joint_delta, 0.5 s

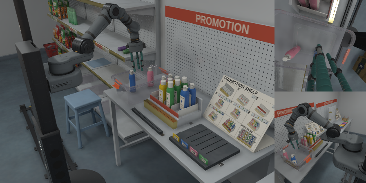R joints -9 -6 48 88 -20 51 40, 633 109 206, 3 -8 -100, -56 -83 5, 48. Torso joints 901. Base. Camera -271 -1465 944, 44 78 -45, 86 -51 -5

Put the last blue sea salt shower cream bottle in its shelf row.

R420489548419476547641500 B500500500
